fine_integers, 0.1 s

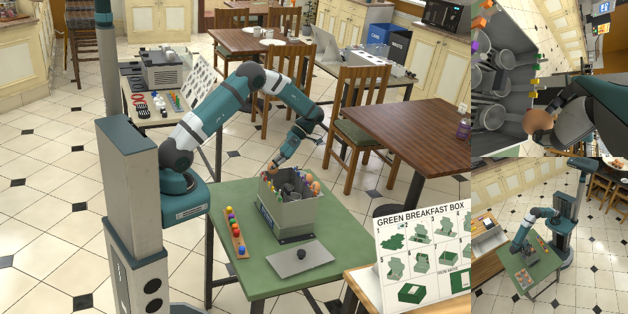R 472 -9 226, -29 46 -84, -84 -54 0, 19, tips 15 23 125, 15 69 125, 6 45 63. Base. Camera -440 -996 1033, 51 69 -51, 82 -57 5
47235,-937,22608,-24334,13314,7243,1930,1483,2286,12453,1546,6910,12540,648,4522,6315,0,0,0

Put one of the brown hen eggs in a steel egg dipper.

47240,-933,22398,-24370,13280,7235,400,1579,3464,12227,1684,5768,12261,651,4443,6379,-8,0,3
